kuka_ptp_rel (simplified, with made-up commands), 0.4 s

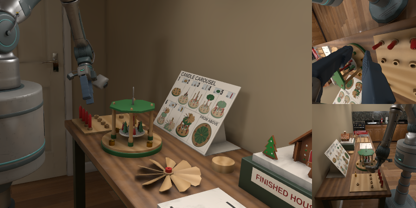R joints -30 51 106 -29 58 97, 437 113 132, -21 -59 -78, 62 54 -57, 29. Torso joints 375. Base. Camera -234 -1080 481, 64 72 -25, 75 -66 5

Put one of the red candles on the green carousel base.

PTP_REL {A1 1.23, A2 -1.93, A3 4.02, A4 -0.62, A5 -9.65, A6 24.44}
